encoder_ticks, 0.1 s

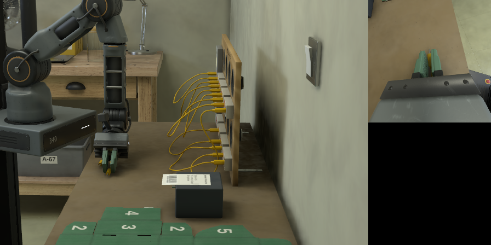R joints -11 46 135 -103 59 0, 403 -92 26, 35 -78 -51, -91 -41 1, 11. Torso joints 503. Base. Camera 1282 -1488 568, -41 88 -25, 91 42 1
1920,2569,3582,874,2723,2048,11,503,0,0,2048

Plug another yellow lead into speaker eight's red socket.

1911,2496,3603,886,2719,2007,0,504,0,0,2048
